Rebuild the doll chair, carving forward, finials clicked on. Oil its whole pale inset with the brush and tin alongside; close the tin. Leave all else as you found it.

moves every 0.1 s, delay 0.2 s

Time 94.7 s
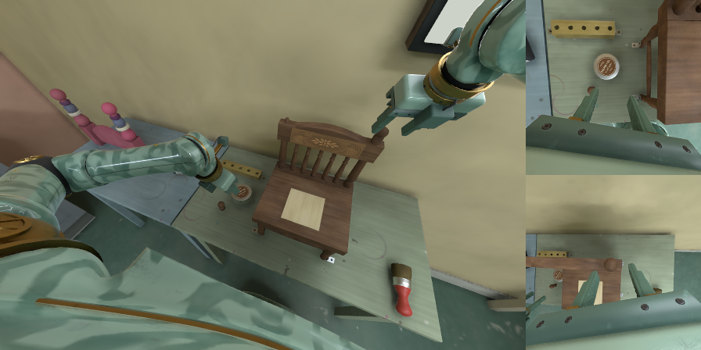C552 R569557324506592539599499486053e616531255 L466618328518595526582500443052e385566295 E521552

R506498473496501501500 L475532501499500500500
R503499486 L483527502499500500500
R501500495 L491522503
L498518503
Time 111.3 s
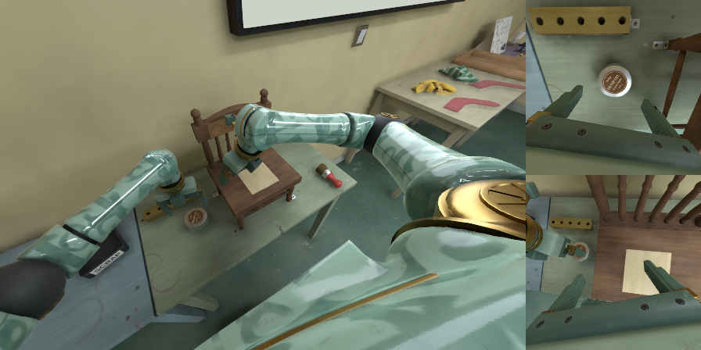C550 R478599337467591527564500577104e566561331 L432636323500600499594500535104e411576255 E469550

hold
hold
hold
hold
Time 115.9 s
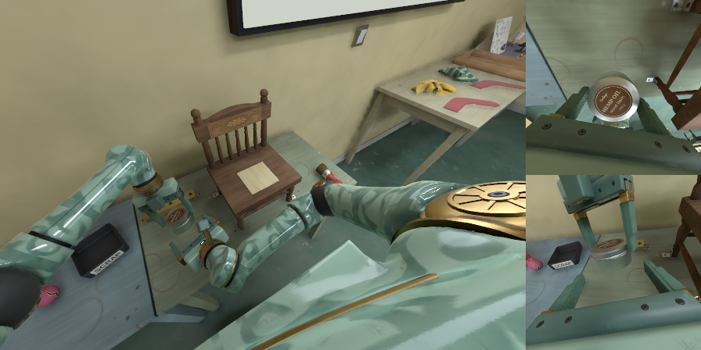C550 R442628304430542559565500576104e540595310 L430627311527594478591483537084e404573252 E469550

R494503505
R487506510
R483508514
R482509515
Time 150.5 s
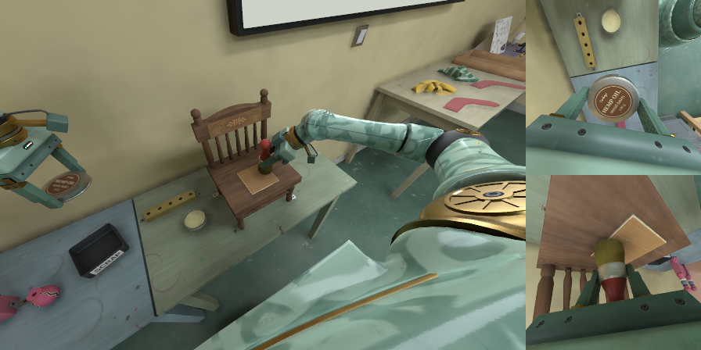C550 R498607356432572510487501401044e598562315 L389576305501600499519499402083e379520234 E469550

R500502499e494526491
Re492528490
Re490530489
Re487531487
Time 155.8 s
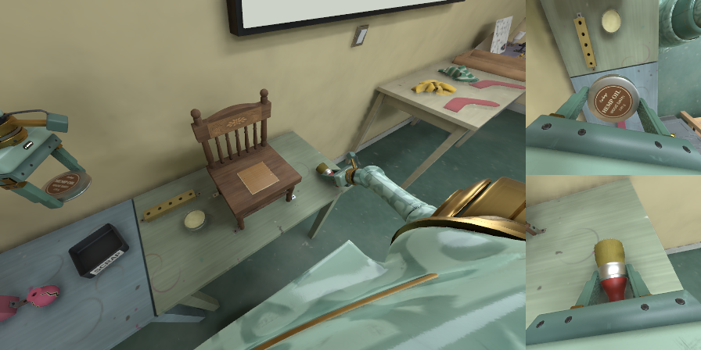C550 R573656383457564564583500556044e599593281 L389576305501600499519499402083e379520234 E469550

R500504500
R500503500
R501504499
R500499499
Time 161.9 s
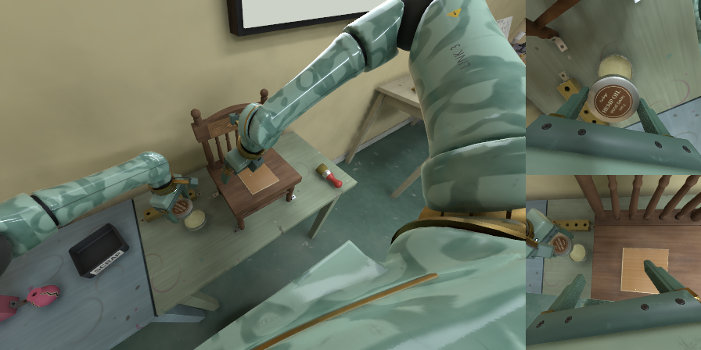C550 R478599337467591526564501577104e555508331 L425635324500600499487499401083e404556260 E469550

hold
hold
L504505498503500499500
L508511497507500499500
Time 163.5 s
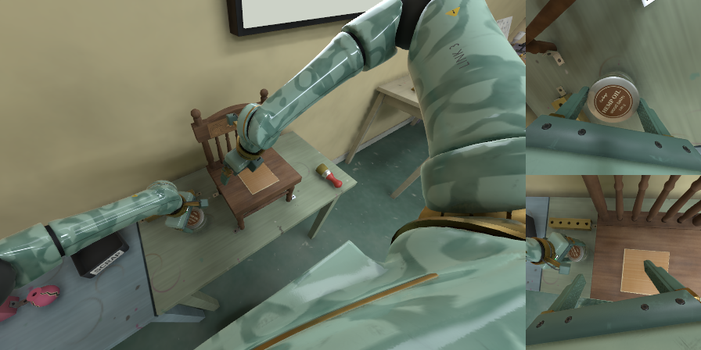C550 R478599337467590527563500577104e555508331 L431650324503598519488519403083e402565255 E469550

L500502502491500501500
L500502502492500502500
L501502502492500502500
L501503502493500501500
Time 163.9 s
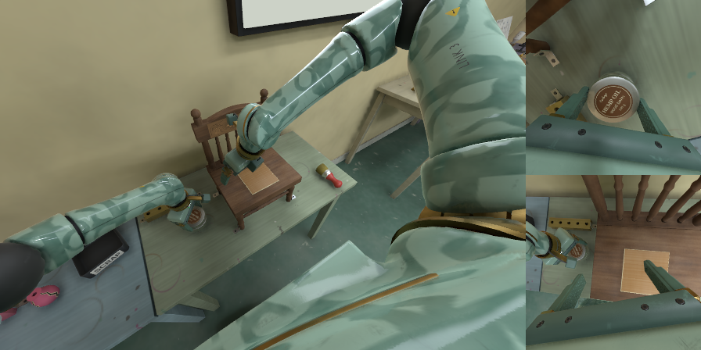C550 R478599337467590527563500577104e555508331 L431651325501600507488507401083e409566259 E469550

L501505501495500501500
L501506501
L500504500
hold
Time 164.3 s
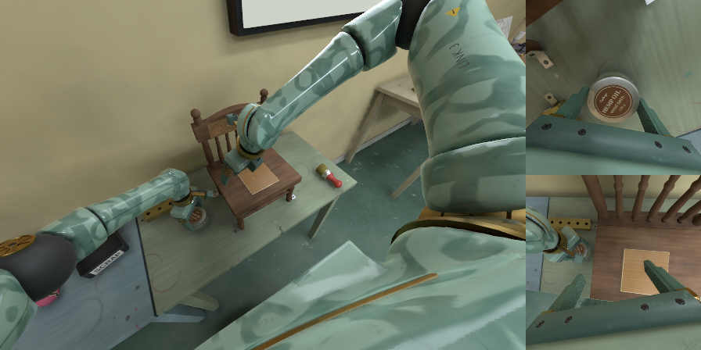C550 R478599337467590527563500577104e555508331 L431653326500600499488499401083e416568262 E469550

hold
L500507499
L501509499500502500500
L501510499500510500500
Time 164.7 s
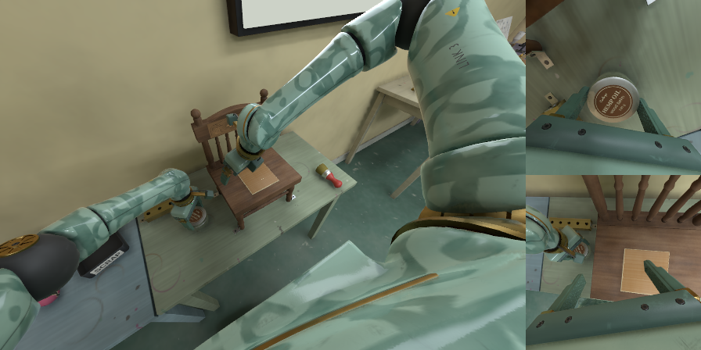C550 R478599337467590527563500577104e555508332 L431653326500600500488500401083e416568263 E469550

L501510499500520500500
L501510499500533500500e505504500
L501510499500543499500e505504500
L501510499500550499500
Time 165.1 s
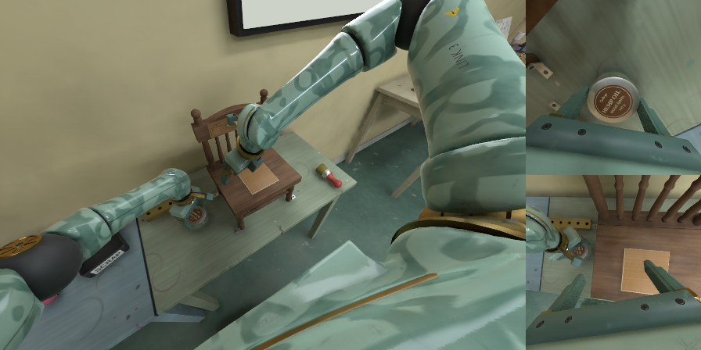C550 R478599337467590527563500577104e555508332 L431653326500600499460499408083e417568263 E469550

L501510499501554499500
L501509499501556498500
L501509499501556498500
L501509500501556498500
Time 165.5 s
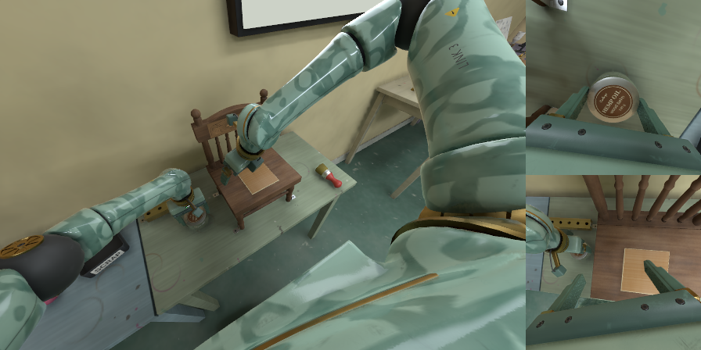C550 R478599337467590527563500577104e555508332 L431653326499600499408499462083e417569263 E469550

L501509500500556498500e504505498
L501509499500557497500e502504499
L501509499500557497500e502505498
L502508499500556497500
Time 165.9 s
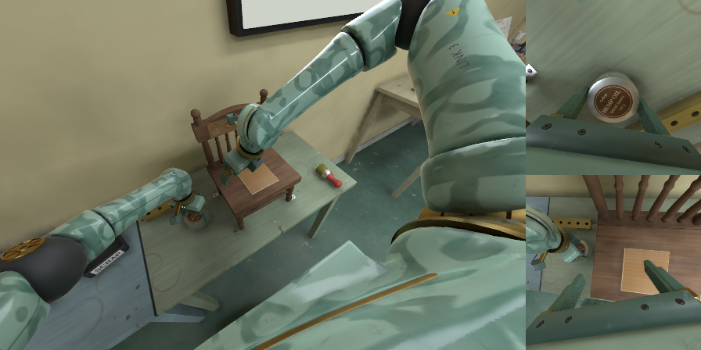C550 R478599337467590527563500577104e555508332 L431653326498600499409499541083e417570263 E469550

L502508498500555497500
L501508498499551497500
L501508497499543497500
L501508497498526498500
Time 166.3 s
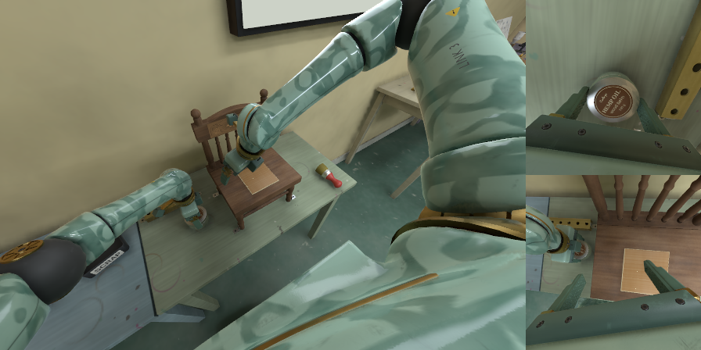C550 R478599337467590527563500577104e555508332 L431653327499600501466499594083e417571262 E469550

L501508497498510498500
hold
hold
L501508497498500499500
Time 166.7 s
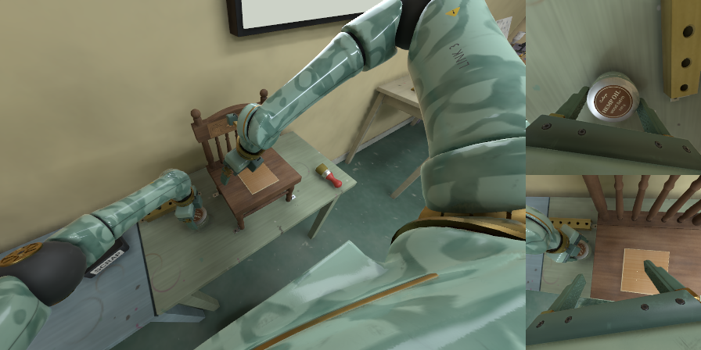C550 R478599337467590527563500577104e555508332 L431654327499600501488499599083e417571261 E469550

Re508512504
Re513525507
Re517532508
Re515530507
Re512525504
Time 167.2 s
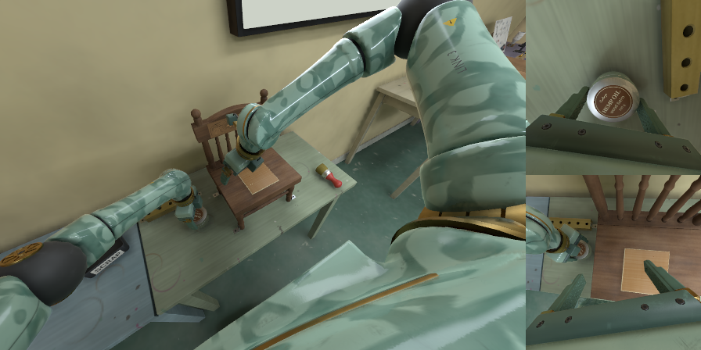C550 R478599337467591527563500577104e559516334 L431653327500600501488499599083e416571261 E469550

hold
hold
hold
hold
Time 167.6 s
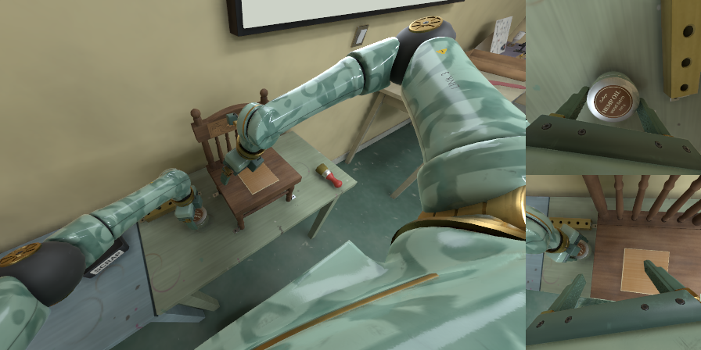C550 R478599337467590527563500577104e562523335 L431653327500600501488499599083e416571261 E469550

R502499503500501500500
R505495508501502499500
R510491514502504499500
R516486519503506500500
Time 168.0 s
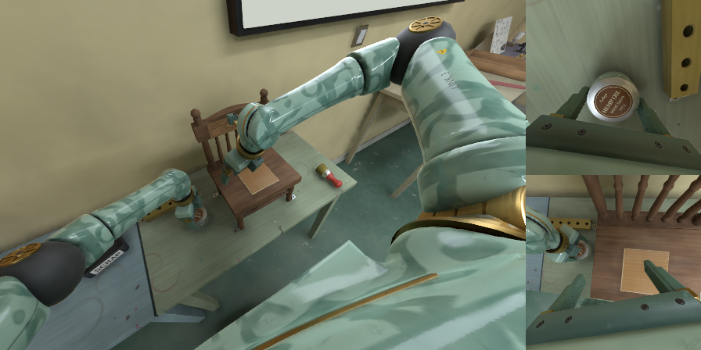C550 R478598338467590527564500577104e563522335 L431653327500600501488499599083e417571261 E469550

R522482524504508500500
R527477528505510500500e523482489
R531474529506512500500e526481487 Le506501502
R535470529505514501500e530483484
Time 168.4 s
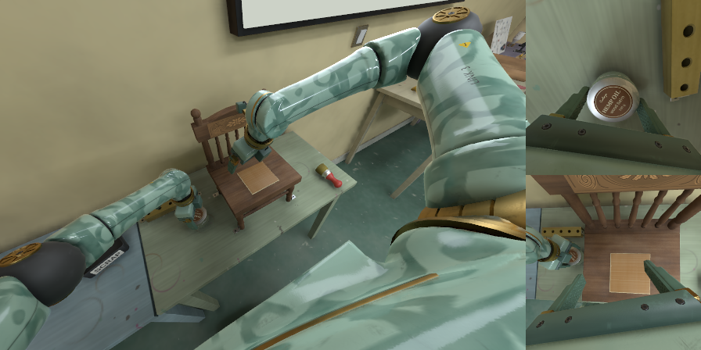C550 R486591347471589535571496570104e572517331 L431653327500600501488499599083e416571261 E469550

R540468528505515502500e534487481
R543467526504516503500e537490478
R543467522503517505500e539495476
R543468516502517507500e539501474
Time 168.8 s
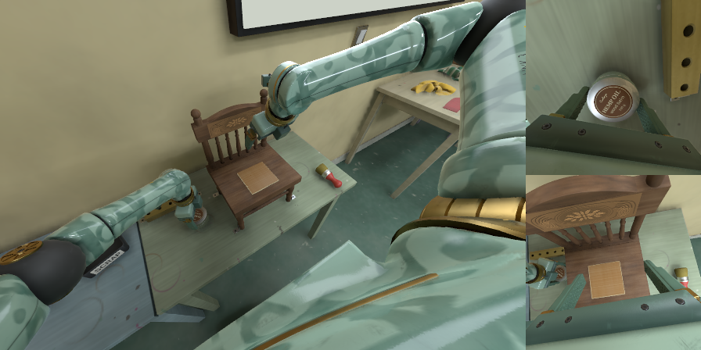C550 R502578358476585547584494554104e586512323 L431653327500600501488499599083e416571262 E469550

R541471511501516509500e539508473
R537475506500515510500e537515474
R532480502499513511500e531522477
R527488499498511510500e527527480
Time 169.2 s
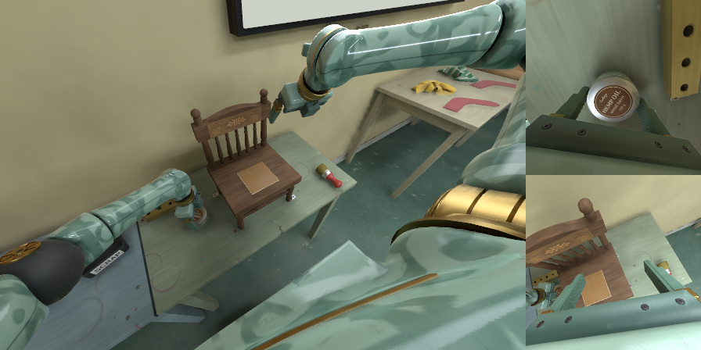C550 R520565364478581554595504532104e603515312 L431653327500600501488499599083e417571262 E469550

R525500498496507507500e522535484
R523514498495501502500e515542489
R516526496494496498500e509543493
R506532494494492496500e501544499 Le503505500
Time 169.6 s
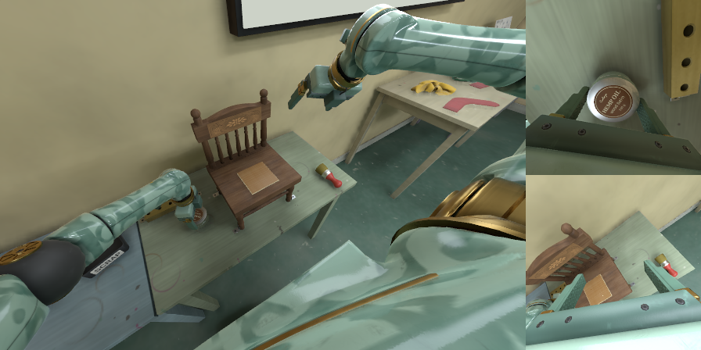C550 R533562364475580554597517520104e613531305 L431654327500600501488499599083e417571262 E469550

R494533492494488495500e494545505
R482530490495483495500e487543510
R476528488496481494500e482537513
R472522488498480494500
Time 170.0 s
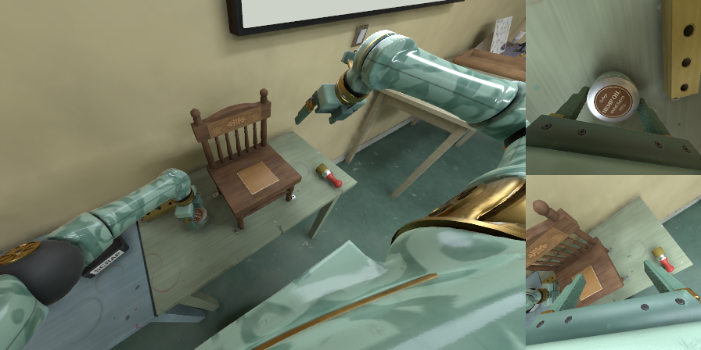C550 R534575361472586543594514532104e611549307 L431654327500600501488499599083e417571262 E469550

R469517488500480495500
R469513488500481495500
R470509489501482495500e476515516
R473506491502484496500e480509514
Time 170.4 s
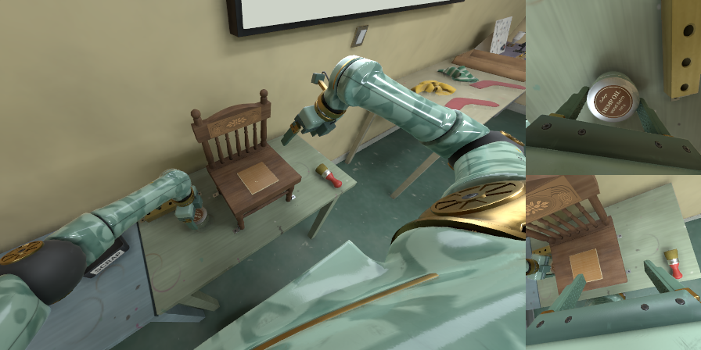C550 R522584355468589533581508557104e601562313 L431654327500600501488499599083e417571262 E469550

R478504493502487497500e483507511
R484503494501490497500e486505508
R489502496501493498500
R494501499
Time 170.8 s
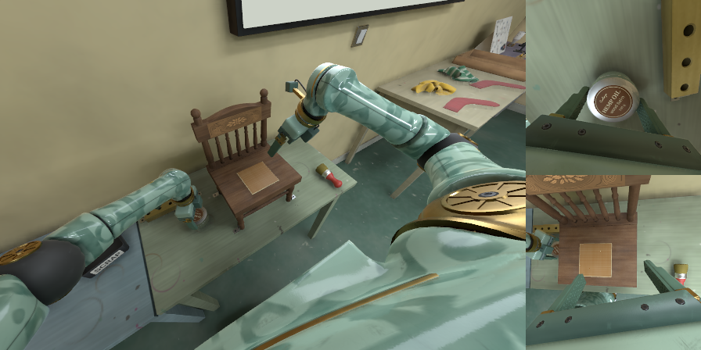C550 R512586351467590528567501574104e593564318 L432653327500600501488499599083e417571261 E469550

R498500500500499500500
hold
hold
hold
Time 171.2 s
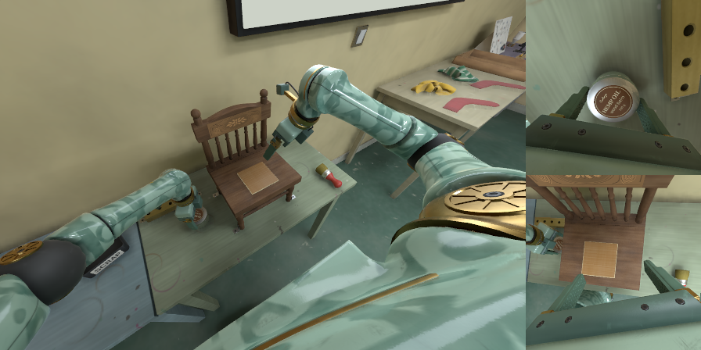C550 R510587351467591527563500577104e592565319 L431654327500600501488499599083e417571262 E469550

hold
hold
R499501502
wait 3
R491503497
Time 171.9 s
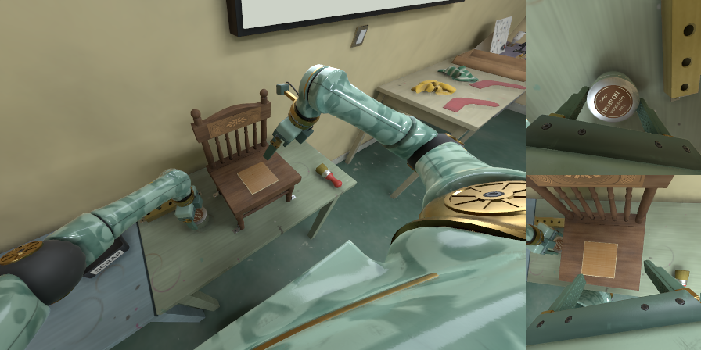C550 R509587351467591527564500577104e591565319 L432654327500600501488499599083e417571262 E469550

R480507493
R467512488
R458514485
R453516483
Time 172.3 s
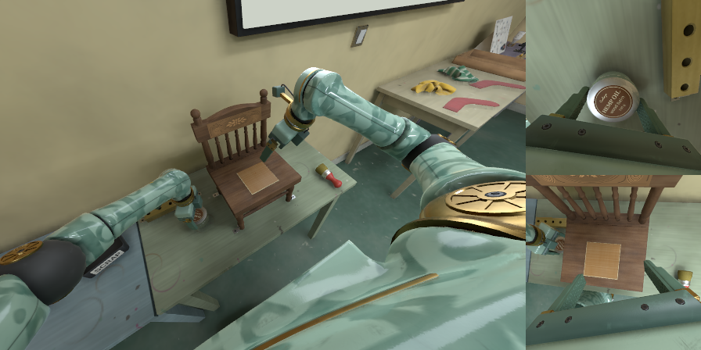C550 R504589349468591527564500577104e585569321 L431654327500600501488499599083e417571262 E469550

R452517481 L500506497
R454520478502500502500e459525498 L500496497
R458522474504500505500e466531489 L500484496498500499500
R462524469507500509500 L500472494497500496500
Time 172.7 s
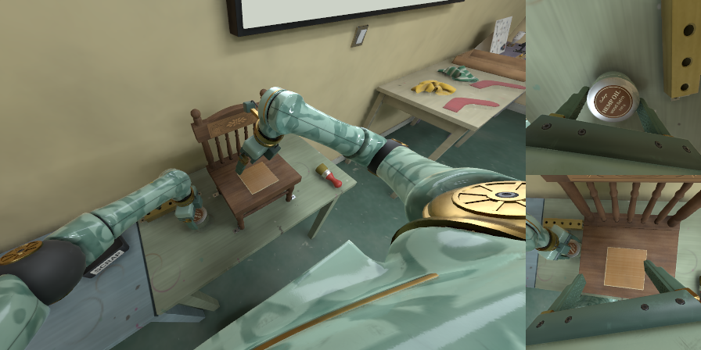C550 R484596341468591527564500577104e566577324 L432653326500600501488499599083e416571261 E469550

R466524466510500513500 L498468488494500494500
R468524466512500515500 L497466482492500491500
R468524466513500515500 L497466478490500488500
R468524466513500515500 L496468476490500488500
